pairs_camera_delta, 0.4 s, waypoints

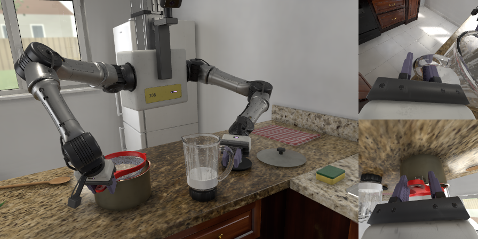R -226 200 768, 10 70 70, -99 2 12, 44. L 167 133 834, -38 56 -73, -91 -7 41, 26. Base. Camera 1408, -5 -97 -25

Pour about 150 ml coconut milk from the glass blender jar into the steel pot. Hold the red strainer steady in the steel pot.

R: position x=-1 y=-1 z=-1 rotation rx=-0.2 ry=+0.1 rz=-0.4 grip=-40 | L: position x=-1 y=-1 z=-1 rotation rx=-0.1 ry=+0.0 rz=+0.0 grip=-26 | base forward=+0 left=+0 turn_left=+0.0
